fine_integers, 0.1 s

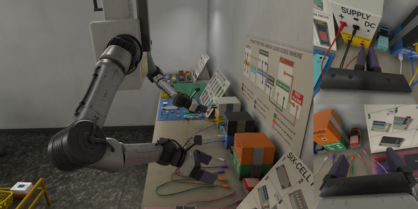R 333 -361 178, 90 0 -44, 0 -100 0, 94. L 408 273 130, 89 10 -44, 11 -99 -1, 9. Base. Camera 219 -995 681, -8 93 -37, 100 6 -6
33336,-36063,17812,-26604,11,-16670,9400,40758,27336,12966,-26047,-1411,-16282,892,0,0,0

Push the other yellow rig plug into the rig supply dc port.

33346,-36060,17814,-26608,16,-16670,9400,43457,27911,13966,-26542,-46,-16599,0,1,15,0
